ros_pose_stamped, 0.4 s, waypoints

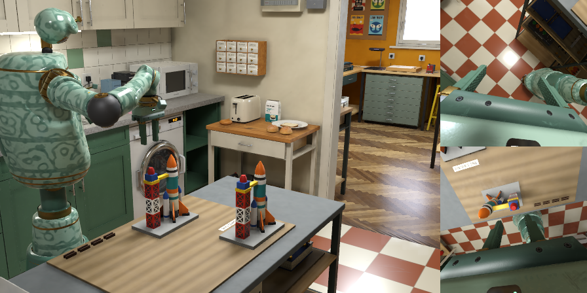R 300 -333 348, 1 0 -100, -88 -48 -1, 46. L 264 443 271, 43 -25 -87, -51 -86 0, 110. Base. Camera -153 -1830 759, 42 87 -27, 90 -43 0
right_pose: {position: {x: 0.2998, y: -0.3330, z: 0.3476}, orientation: {x: -0.861, y: 0.508, z: -0.004, w: 0.001}}
right_gripper: {position: 0.0463}
left_pose: {position: {x: 0.2643, y: 0.4427, z: 0.2709}, orientation: {x: 0.932, y: -0.253, z: 0.249, w: 0.066}}
left_gripper: {position: 0.1100}
base: {forward: 0.0000, left: 0.0000, turn_left: 0.000}

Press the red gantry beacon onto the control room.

finished: true
